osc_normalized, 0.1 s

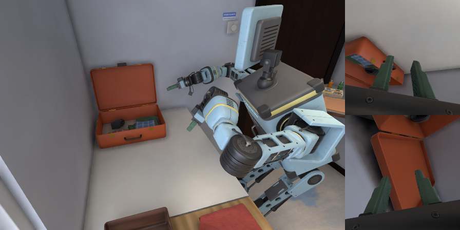R 555 -469 245, 92 -15 -36, 24 95 22, 42. L 467 34 249, 47 -24 -85, 47 88 0, 30. Base. Camera 576 816 773, -2 -86 -50, -100 5 -3

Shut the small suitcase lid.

[0.050, -0.089, 0.025, -0.045, -0.095, -0.030, 0.24, 0.000, 0.000, 0.000, 0.000, 0.000, 0.000, 0.46, 0.000, 0.000, 0.000]
